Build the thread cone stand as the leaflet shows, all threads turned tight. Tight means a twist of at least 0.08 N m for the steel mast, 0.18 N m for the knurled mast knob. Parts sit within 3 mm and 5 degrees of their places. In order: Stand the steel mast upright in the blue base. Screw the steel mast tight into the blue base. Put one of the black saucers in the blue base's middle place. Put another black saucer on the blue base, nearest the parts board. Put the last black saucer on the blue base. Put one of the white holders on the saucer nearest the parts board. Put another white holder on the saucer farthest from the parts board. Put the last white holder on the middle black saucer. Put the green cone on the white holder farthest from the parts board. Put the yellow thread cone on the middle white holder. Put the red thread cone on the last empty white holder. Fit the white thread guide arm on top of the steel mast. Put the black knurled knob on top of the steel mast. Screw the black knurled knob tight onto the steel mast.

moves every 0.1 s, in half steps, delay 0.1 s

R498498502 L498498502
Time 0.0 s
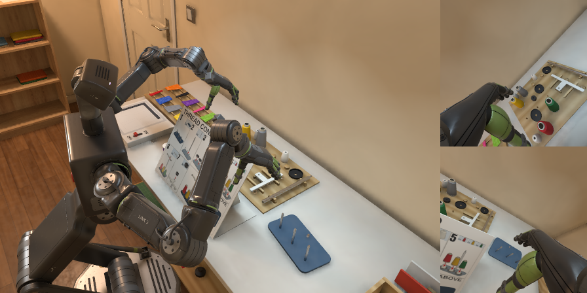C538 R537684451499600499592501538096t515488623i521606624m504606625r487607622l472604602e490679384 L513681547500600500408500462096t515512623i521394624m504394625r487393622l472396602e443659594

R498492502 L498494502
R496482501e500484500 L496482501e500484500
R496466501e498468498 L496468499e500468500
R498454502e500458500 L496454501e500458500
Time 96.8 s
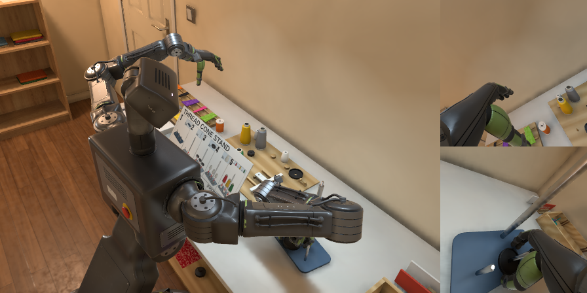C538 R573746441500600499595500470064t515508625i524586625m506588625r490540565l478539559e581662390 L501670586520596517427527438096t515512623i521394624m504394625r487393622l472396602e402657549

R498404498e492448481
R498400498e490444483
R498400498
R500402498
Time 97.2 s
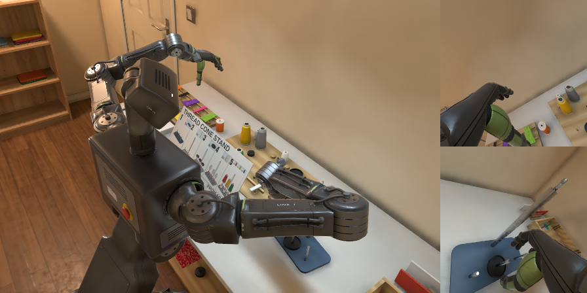C538 R573725441500600500595500470065t515507624i523587625m506587625r490540566l478539559e580651385 L500670586520596517427527438096t515512623i521394624m504394625r487393622l472396602e402658549

R500402498e484444484
R500402498e478428487
R498402500e472422486
R498402498e470434484
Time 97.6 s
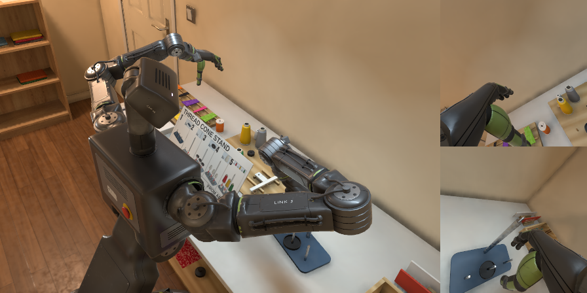C538 R573703441500600500595500470065t515507624i523587625m506587625r490540566l478539559e576639380 L501670586520596517427527438096t515512623i521394624m504394625r487393622l472396602e402657549

R498400498e468436484
R500400500e462432485
R501408506500496500500t500499500m500501500e463440493
R507448535500484500500e482466518
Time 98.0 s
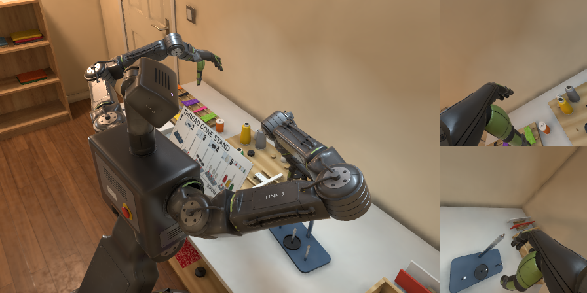C538 R573682442500600500595500470065t515507624i523587625m506587625r490540566l478539559e569624376 L501670586520596517427527438096t515512623i521394624m504394625r487393622l472396602e402657549

R515492571500470500500e502490545
R520536591500462500500e516510563
R521564600500460500500e523522570
R521576600500460498500e525532570
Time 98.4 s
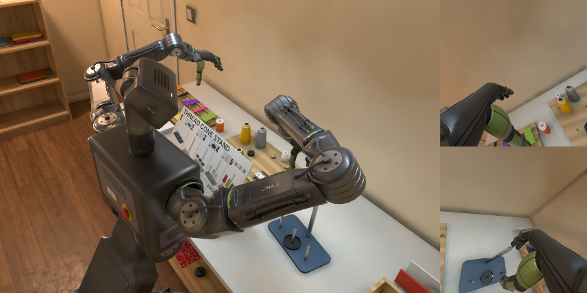C538 R575677452499600499599500484066t515506624i523587625m506588625r490540566l478539559e568620384 L500670586520596517427527438096t515512623i521394624m504394625r487393622l472396602e402657549

R519578597502458498500e521538569
R517578597502458500500e517542569
R519578597502458500500e515546569
R521578600502458498500e513552570
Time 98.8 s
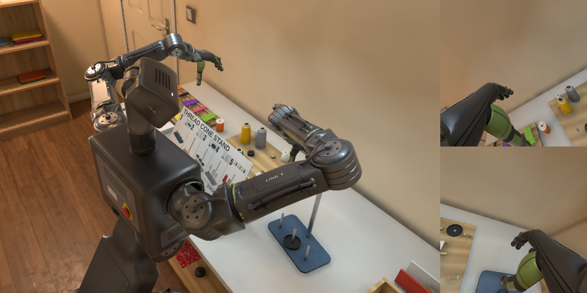C538 R580693474500600498599501515066t515506624i523587625m506588625r490540566l478539559e572627400 L501670586520596517427527438096t515512623i521394624m504394625r487393622l472396602e402657549

R521578600504458499500e509556570
R519578599504458501500e505562569
R519578599502458500500e499566570
R519578599502458498500e492570574
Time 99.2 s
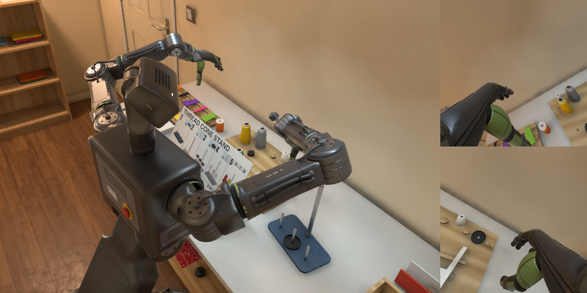C538 R585712499499600499588501548066t515506624i523587625m506588625r490540566l478539559e574639415 L501670586520596517427527438096t515512623i521394624m504394625r487393622l472396602e402657549

R519578597502460498500e484572575
R518576593502460500500
R517574585504464501500
R511568554504478499500
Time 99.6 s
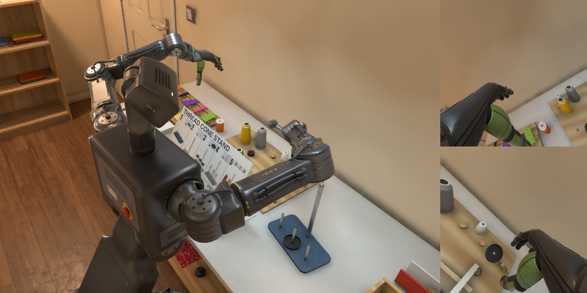C538 R589728521500600498569502572066t515506624i523587625m506588625r490540566l478539559e570654431 L500670586520596517427527438096t515512623i521394624m504394625r487393622l472396602e402657549

R505560521502490498500
R500534502
hold
R499500496
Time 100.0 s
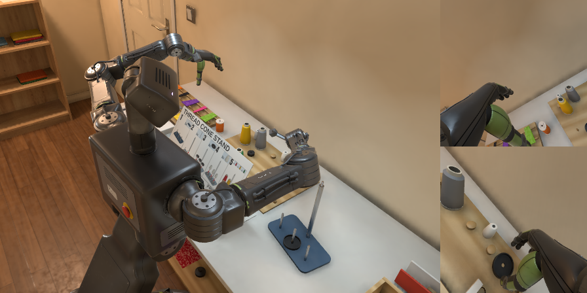C538 R590740529500600499561501580066t515506624i523587625m506588625r490540566l478539559e567665437 L501670586520596517427527438096t515512623i521394624m504394625r487393622l472396602e402657549

hold
hold
hold
R499516494
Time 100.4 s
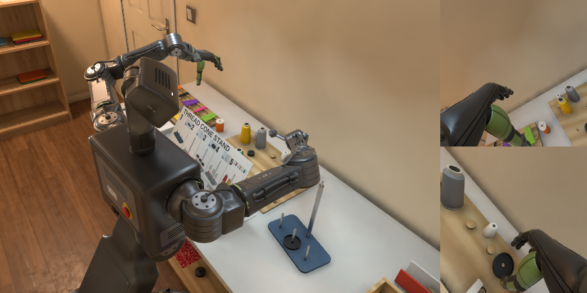C538 R590740529500600500561500579066t515506624i523587625m506588625r490540566l478539559e567665437 L500670586520596517427527438096t515512623i521394624m504394625r487393622l472396602e402657549

R499532492
R499536492
R499528496
R498516498
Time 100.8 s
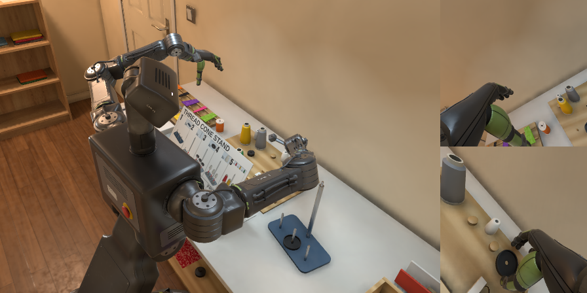C538 R590745529500600500561500579066t515506624i523587625m506588625r490540566l478539559e566669438 L500670586520596517427527438096t515512623i521394624m504394625r487393622l472396602e402657549

hold
hold
R499500496t500505500i501495500m500495500
hold
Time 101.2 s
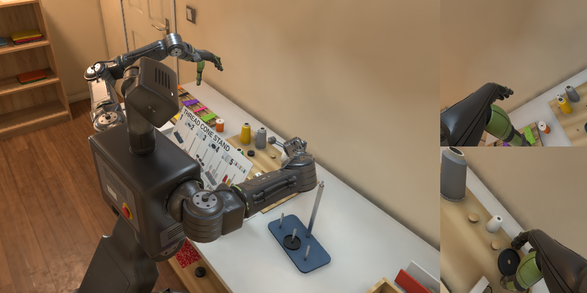C538 R590748529501600500561500579066t515506624i523587625m506587625r490540566l478539559e566670438 L500670586520596517427527438096t515512623i521394624m504394625r487393622l472396602e402657549

Rt500505500i500495500
Rt500505500i500495500m500495500
Ri500495500m500495500
Rt501500500i500499500m500495500
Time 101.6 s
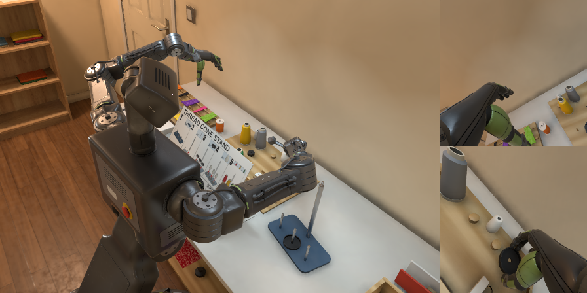C538 R590748529500600500561500579056t515511624i524581625m506581625r490540566l478539559e566670438 L500670586520596517427527438096t515512623i521394624m504394625r487393622l472396602e402657549

Rt500502500m501500500
Rt500507500i499497500m500499500r500500499
Rt500512499i499495499m500497499r500500497l501500497
Rt501513499i499494499m500495499
Ri500493500m500494499r500500497
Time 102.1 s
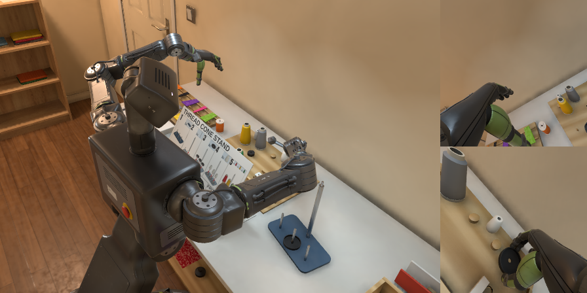C538 R590748529500600500561500579054t515512624i524580625m506580625r490540565l478539558e566670438 L500670586520596517427527438096t515512623i521394624m504394625r487393622l472396602e402657549

Rt501512499r500500497l501501498
Rl501501498
Rt500513499r500500497l500501498
hold
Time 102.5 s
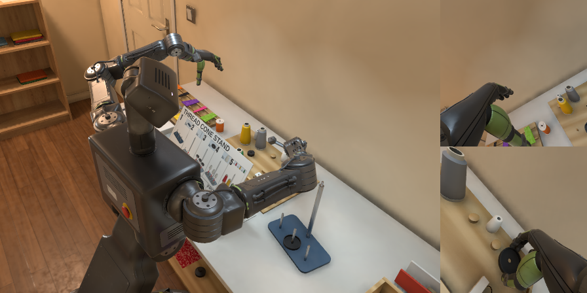C538 R590748528500600500561500579053t515512624i524579626m506580625r490540561l479540555e566670438 L500670586520596517427527438096t515512623i521394624m504394625r487393622l472396602e402657549

R499496496i499494499r500501497l500500498
R499472496e502480502
R500442498r500501498l500501498e504460499
R501418496
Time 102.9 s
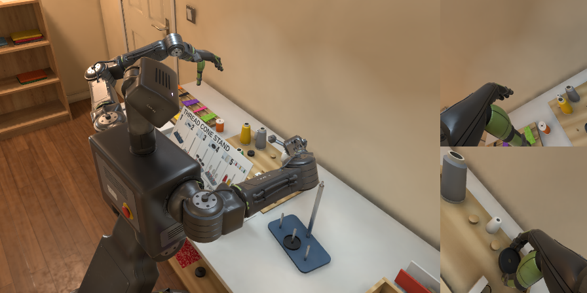C538 R590744529500600500561500579053t514512624i524580625m506580625r490541558l478541553e566668438 L501670586520596517427526438096t515512623i521394624m504394625r487393622l472396602e402657549

R495410489
R491410475500498500500t501513499r500501499
R486420456
R475442426500496500500e528440429
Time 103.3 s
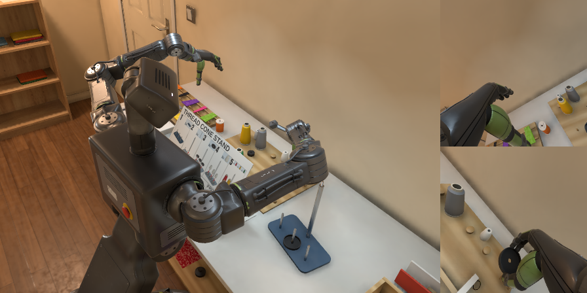C538 R589726525501600500560500580053t514512624i524580625m506580625r490542557l478542552e569657433 L500670586520596517427527438096t515512623i521394624m504394625r487393622l472396602e402657549

R467460401500492500500
R462474388500492502500
R459484384500492502500
R459486384498492502500e516480397
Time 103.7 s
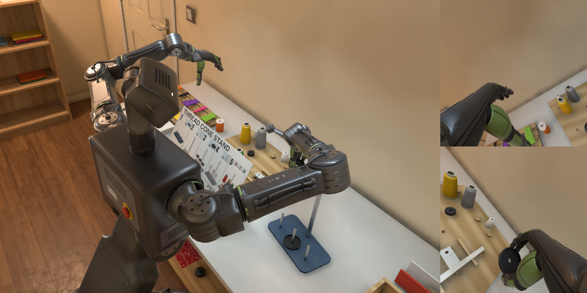C538 R582718505500600500556499583053t514512624i524580625m506580625r490542556l478542551e576646414 L501670586520596517426527438096t515512623i521394624m504394625r487393622l472396602e402657549

R459486384498492502500e507482398
R459486386498492502500e504492394
R459486384500492502500e497500389
R461486384500492500500e487502387
